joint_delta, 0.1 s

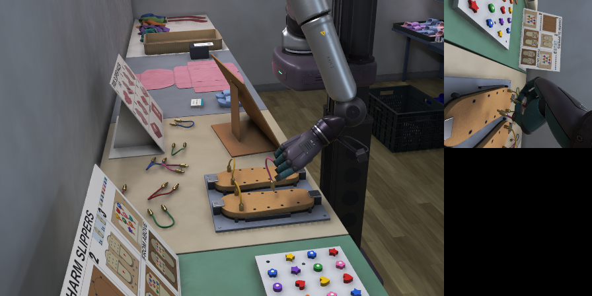R joints -70 64 24 101 -95 72 100, 235 409 116, 48 -48 -74, 70 71 -1, 0, tips 18 39 105, 18 60 107, 6 45 63, -10 43 56, -22 41 51. Torso joints 825. Base. Camera 495 1451 689, -10 -90 -42, -99 13 -4

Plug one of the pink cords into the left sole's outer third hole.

R498559471472462480539501t502514491i503487492m500500500r500500500l501499501 B500500500
